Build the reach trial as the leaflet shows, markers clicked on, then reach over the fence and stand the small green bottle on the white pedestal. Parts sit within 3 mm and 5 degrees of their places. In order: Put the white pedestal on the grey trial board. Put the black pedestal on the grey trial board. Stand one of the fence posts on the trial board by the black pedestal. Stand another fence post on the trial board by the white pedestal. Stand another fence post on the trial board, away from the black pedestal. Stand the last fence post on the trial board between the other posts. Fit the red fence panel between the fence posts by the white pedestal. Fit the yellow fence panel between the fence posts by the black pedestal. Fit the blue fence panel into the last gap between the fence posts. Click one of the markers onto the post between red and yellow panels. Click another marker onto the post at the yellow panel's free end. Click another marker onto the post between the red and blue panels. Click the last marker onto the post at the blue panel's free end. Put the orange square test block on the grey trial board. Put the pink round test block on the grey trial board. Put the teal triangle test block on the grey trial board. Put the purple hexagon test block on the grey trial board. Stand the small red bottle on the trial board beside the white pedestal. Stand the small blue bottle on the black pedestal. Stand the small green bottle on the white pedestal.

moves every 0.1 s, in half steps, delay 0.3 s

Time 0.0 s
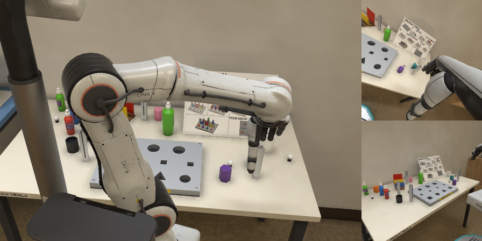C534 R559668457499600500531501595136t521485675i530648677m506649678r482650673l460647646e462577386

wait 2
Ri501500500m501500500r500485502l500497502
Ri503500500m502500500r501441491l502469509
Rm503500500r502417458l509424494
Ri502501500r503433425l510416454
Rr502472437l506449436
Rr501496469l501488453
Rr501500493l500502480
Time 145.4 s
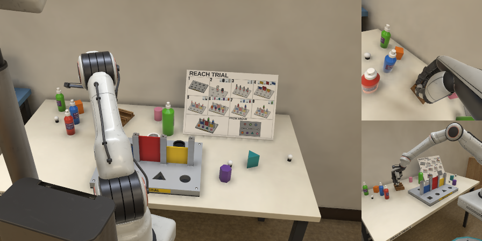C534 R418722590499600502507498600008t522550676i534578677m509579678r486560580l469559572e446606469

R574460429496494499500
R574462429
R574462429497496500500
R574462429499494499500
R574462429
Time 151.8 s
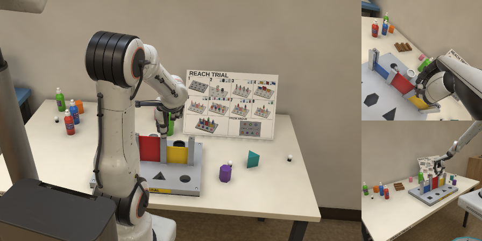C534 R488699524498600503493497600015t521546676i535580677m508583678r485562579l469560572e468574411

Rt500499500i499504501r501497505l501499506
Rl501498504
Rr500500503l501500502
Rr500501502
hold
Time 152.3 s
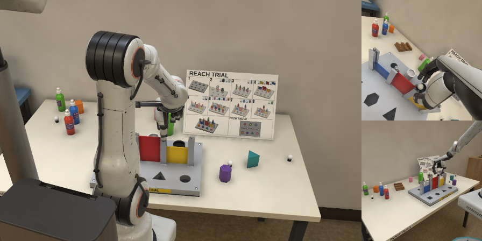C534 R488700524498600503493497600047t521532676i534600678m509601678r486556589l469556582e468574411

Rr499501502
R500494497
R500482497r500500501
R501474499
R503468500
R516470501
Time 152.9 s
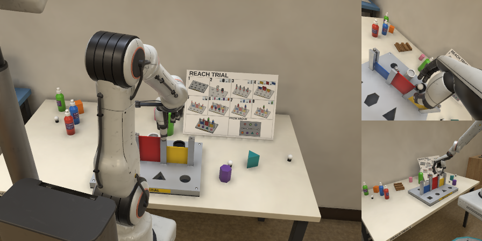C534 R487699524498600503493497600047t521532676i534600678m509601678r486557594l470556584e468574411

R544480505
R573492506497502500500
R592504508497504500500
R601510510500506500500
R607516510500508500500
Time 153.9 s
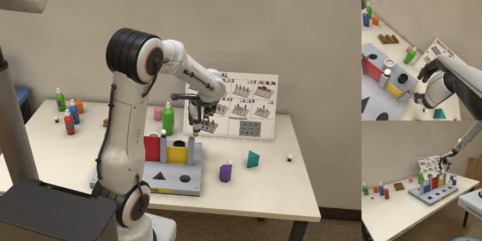C534 R521696527498600502499498600047t521532676i534600678m509601678r486557594l470556584e477576420

R602520508500510497500
R602520508501510496500
R604520510501510496500
R601520510500508497500
R601520510500508497500
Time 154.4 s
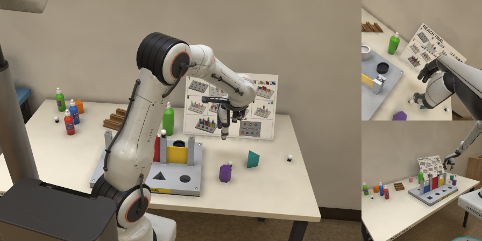C534 R549702530498600501507499600047t521532676i534600678m509601678r486557594l470556584e491582431

R601520510501510496500
R603520511501510496500
R601520510500510497500
R601524510500510497500
R601526510501508496500
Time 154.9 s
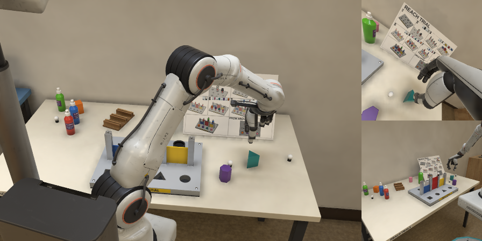C534 R580709533499600500516500599047t521532676i534600678m509601678r486557594l470556584e510596441

R601530510501508496500
R594534512503510497500
R591540512503508497500
R580542510501506496500
R560540508
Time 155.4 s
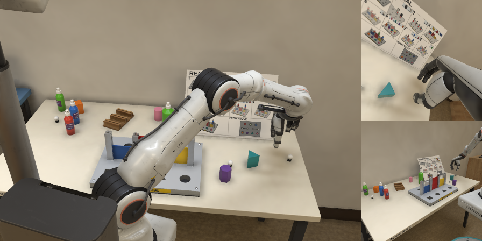C534 R605717535499600499523501597047t521532676i534600678m509601678r486557594l470556584e524611446

R537536506
R517530505
R506522503
R500514503
R497508500
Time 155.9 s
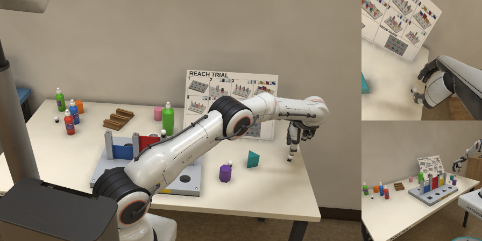C534 R622728536499600499526502596047t521532676i534600678m509601678r486557594l470556584e535633449

R497502500
hold
hold
hold
hold
hold
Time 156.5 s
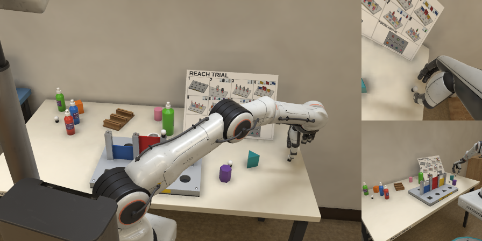C534 R623732537500600499526501596047t521532676i534600678m509601678r486557594l470556584e536636450

hold
R496496499
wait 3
R494510497500502500500t500501500i500497500m500498500
R493522496t500504500i500494500m500495500
R494528497i500494500
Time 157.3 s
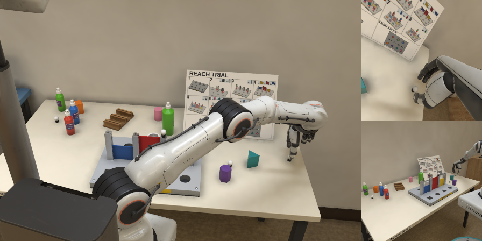C534 R623731537500600499526500596047t521532676i534600678m509601678r486557594l470556584e536636450

R497526497t500504500i500494500m500495500
R497518500t500503500i500494500m500495500
R497510500t500503500i500494500m500495500
R499504499t500503500i500494500m500495500
Rt500504500i500494500m500495500
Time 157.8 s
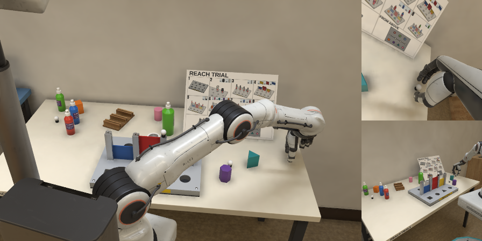C534 R622738537500600499527501596035t521537676i534592678m509594678r486557594l470556584e536637450

Rt500504500i500494500m500495500
Rt500504500i500494499m500495500
Rt500504500i500494499m500495500
Rt500504500i500494500m500495500
Rt500504500m500495500
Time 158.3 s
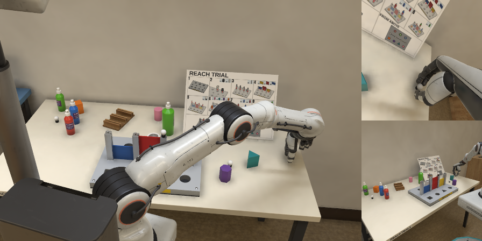C534 R622739537500600499527501596021t522542676i534582678m509586678r486557594l470556584e536638450

Rt499500500i499500500m500499500
Rt501513496i498495497m499495497r500500498l500500499
Rt502525491i497489495m499489494r500500496l500500496
Rt504534487i497485493m499485492r500500496l501500496
Rt503532488m499485492r500500496l501501496
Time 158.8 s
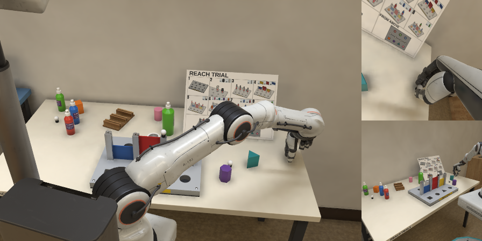C534 R622739537500600499527501596013t521545677i533577678m509581678r486557594l470556584e536638450

Ri497485494m499484492r500500496l501501496
Ri497486495r500500496
Ri497487495m500483492r500501496l500501497
Rr500501496l500501497
R497496500
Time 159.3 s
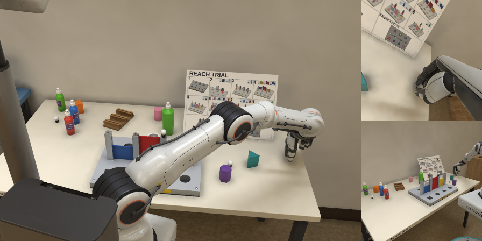C534 R622739537500600499527501596007t522549676i533574677m508581678r486557587l470557578e536638450

R496486499r499501497l500501497
R491474498
R471460493
R449452492500496500500m498482491r500502499l500501499
R424446489500490500500
